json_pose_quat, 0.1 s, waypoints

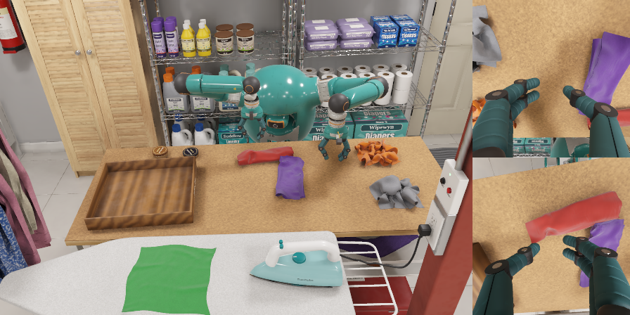R 409 -125 141, 0 -1 -100, 4 100 -1, 35, tips 0 -27 146, 12 26 146, -12 26 147. L 573 196 140, 0 1 -100, -3 -100 -1, 36, tips 0 27 146, 12 -26 146, -12 -26 147. Base. Camera 1912 -68 1102, -81 -7 -58, -5 100 -5
{"right": {"position": [0.409, -0.125, 0.141], "rotation": [0.001, -0.019, -1.000, 0.005], "gripper": 0.035, "thumb": [0.000, -0.027, 0.146], "index": [0.012, 0.026, 0.146], "middle": [-0.012, 0.026, 0.147]}, "left": {"position": [0.573, 0.196, 0.140], "rotation": [0.004, -1.000, 0.016, 0.002], "gripper": 0.036, "thumb": [0.000, 0.027, 0.146], "index": [0.012, -0.026, 0.146], "middle": [-0.012, -0.026, 0.147]}, "base": [0.000, 0.000, 0.000]}

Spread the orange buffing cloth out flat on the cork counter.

{"right": {"position": [0.409, -0.124, 0.142], "gripper": 0.036, "middle": [-0.012, 0.026, 0.146]}, "left": {"rotation": [0.003, -1.000, 0.016, 0.001], "thumb": [0.000, 0.027, 0.145], "index": [0.012, -0.025, 0.146]}, "base": [-0.003, 0.019, 0.000]}
